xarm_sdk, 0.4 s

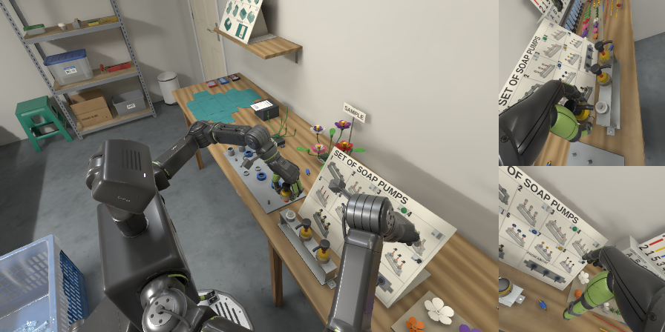R 530 -311 268, 0 0 -100, 100 0 0, 96, tips 15 -12 123, 21 106 124, 4 106 125, -13 107 122, -28 104 102. L 481 26 167, 0 0 -100, -54 84 0, 34, tips 15 -23 124, 24 -73 125, 6 -72 125, -10 -43 56, -22 -42 51. Base. Camera 134 -522 849, 29 71 -65, 89 -45 -9
right.set_servo_cartesian([530.1, -311.4, 268.0, -179.8, -0.2, 90.0])
right.set_gripper_position(850)
right.move_thumb(15.0, -12.0, 123.1)
right.move_index(21.1, 105.6, 124.2)
right.move_middle(4.0, 106.3, 125.3)
right.move_ring(-12.5, 106.7, 121.6)
right.move_little(-28.1, 104.4, 102.2)
left.set_servo_cartesian([480.8, 25.9, 167.5, -179.8, -0.1, -147.1])
left.set_gripper_position(301)
left.move_thumb(15.1, -23.1, 124.1)
left.move_index(23.8, -72.7, 125.1)
left.move_middle(5.6, -71.6, 124.8)
left.move_ring(-9.9, -42.9, 56.0)
left.move_little(-21.8, -41.9, 50.8)
base.move(0.0, 0.0, 0.0)

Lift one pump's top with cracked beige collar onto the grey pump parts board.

right.set_servo_cartesian([530.0, -310.1, 269.4, -179.8, -0.2, 90.0])
left.set_servo_cartesian([484.2, 116.2, 139.9, -179.8, -0.2, -137.9])
left.set_gripper_position(165)
left.move_thumb(18.1, -52.7, 114.0)
left.move_index(21.8, -57.1, 121.1)
left.move_middle(5.6, -58.1, 119.8)
left.move_ring(-10.2, -42.4, 56.2)
left.move_little(-21.4, -41.8, 51.0)
base.move(0.1, -0.1, 0.0)
